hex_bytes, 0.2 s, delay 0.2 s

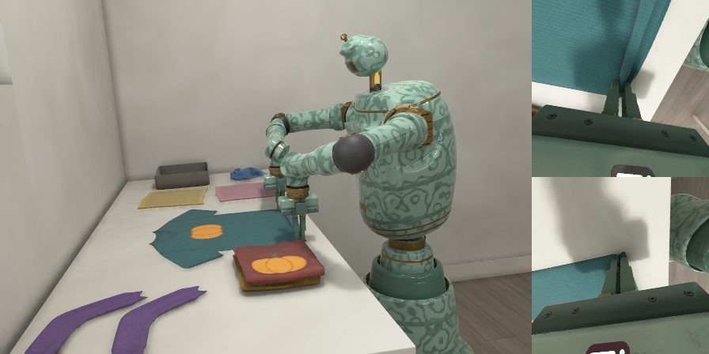R 26 467 1603, 1 100 1, 99 -1 15, 3. L 72 467 1284, 0 100 0, 99 0 14, 7. Base. Camera 1282, -1 22 98, 100 6 0

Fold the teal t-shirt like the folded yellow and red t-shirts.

7F77F47B37FF7F87FFFD97F57F37B5800800800EDE800800800
